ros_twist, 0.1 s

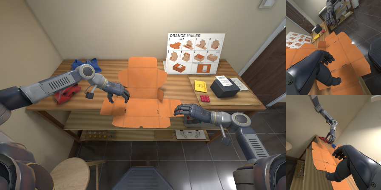R 392 -201 879, 24 59 -78, 31 71 63, 61, tips 15 9 124, 20 85 125, 4 85 126, -12 86 122, -27 88 110. L 491 136 893, 1 0 -100, -8 100 -1, 62, tips 15 -8 125, 21 -85 125, 4 -85 125, -12 -86 122, -27 -88 109. Base. Head 0 50. Camera 110 -1 1410, 64 0 -77, 0 -100 0

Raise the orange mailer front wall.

right_twist: {linear: {x: -0.040, y: 0.004, z: -0.207}, angular: {x: 0.47, y: -0.20, z: 0.20}}
right_gripper: {position: 0.061}
right_thumb: {thumb_x: 0.000, thumb_y: 0.000, thumb_z: 0.000}
right_index: {index_x: 0.000, index_y: 0.000, index_z: 0.000}
right_middle: {middle_x: 0.000, middle_y: 0.000, middle_z: 0.000}
right_ring: {ring_x: 0.000, ring_y: 0.000, ring_z: 0.000}
right_little: {little_x: 0.000, little_y: 0.000, little_z: 0.000}
left_twist: {linear: {x: 0.085, y: -0.159, z: -0.070}, angular: {x: -0.03, y: -0.04, z: -0.25}}
left_gripper: {position: 0.062}
left_thumb: {thumb_x: 0.000, thumb_y: 0.000, thumb_z: 0.000}
left_index: {index_x: 0.000, index_y: 0.000, index_z: 0.000}
left_middle: {middle_x: 0.000, middle_y: 0.000, middle_z: 0.000}
left_ring: {ring_x: 0.000, ring_y: 0.000, ring_z: 0.000}
left_little: {little_x: 0.000, little_y: 0.000, little_z: 0.000}
cmd_vel: {linear: {x: 0.000, y: 0.000}, angular: {z: 0.00}}
head: {pan: 0.00, tilt: 0.00}
